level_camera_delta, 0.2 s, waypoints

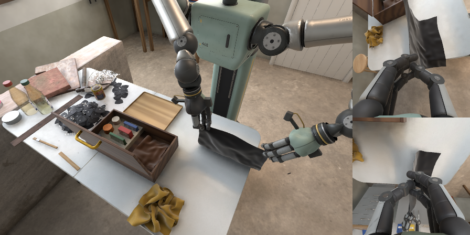R 74 556 454, 24 96 -17, 41 5 91, 0, tips 0 -4 144, 23 0 145, 0 12 149, -23 0 145. L 283 553 334, -61 78 15, 63 36 69, 0, tips 0 6 144, 23 5 144, 0 -8 149, -23 5 144. Base. Camera 729, -3 74 67, 100 4 0

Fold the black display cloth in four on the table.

R493512489497498503501t500507496i500500500m500489495r500501500 L493511489500500500500t500490495i500500500m500513495r500500500 B500500500
